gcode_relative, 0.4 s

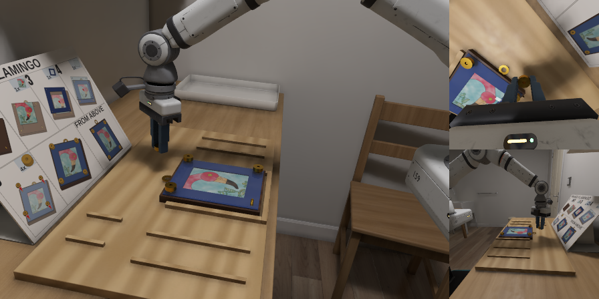R 733 -104 86, 0 0 -100, 69 -73 0, 23. Camera 543 618 444, 5 -90 -44, -99 -9 8

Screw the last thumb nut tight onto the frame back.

G91 G1 X-77.6 Y44.1 Z0.1 A-0.3 B0.2 C42.6 S0.5
